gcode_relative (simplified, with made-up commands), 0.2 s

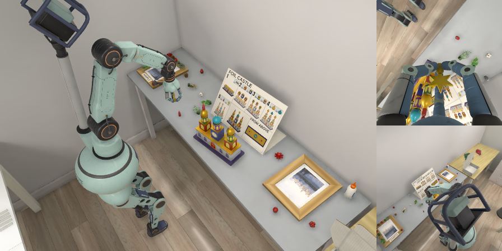R 390 31 240, 1 -1 -100, 98 21 1, 10, tips 0 -11 145, 12 7 145, -13 7 146. Base. Camera -157 -1135 1474, 30 58 -75, 82 -56 -10

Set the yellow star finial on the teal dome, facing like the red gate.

G91 G1 X4.2 Y-42.5 Z13.9 A0.5 B-0.2 C8.3 S0.0
